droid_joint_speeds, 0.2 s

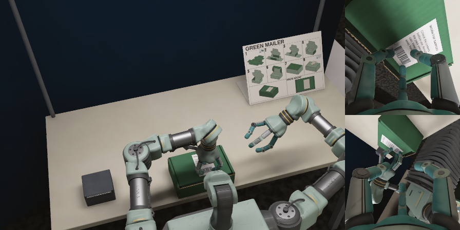R joints 84 71 -74 92 -72 100 -20, 445 -302 198, -4 80 -60, -98 -14 -11, 60, tips 0 -38 147, 33 19 147, -33 19 146. L joints 94 -3 -88 86 -127 112 51, 457 -114 99, 7 0 -100, 100 -2 7, 41, tips 0 28 147, 24 -14 147, -25 -14 147. Torso joints 257. Base. Camera -491 229 1409, 69 -16 -70, -26 -96 -4

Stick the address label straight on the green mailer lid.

[0.00, 0.00, 0.00, -0.01, 0.00, 0.01, -0.01, 0.57, 0.000, 0.000, 0.000, 0.000, 0.000, 0.000, 0.000, 0.000, 0.000, -0.07, -0.01, -0.04, -0.01, -0.04, -0.05, 0.03, 0.71, 0.000, 0.000, 0.000, 0.000, 0.000, 0.000, 0.000, 0.000, 0.000, 0.000, 0.000, 0.000, 0.00]
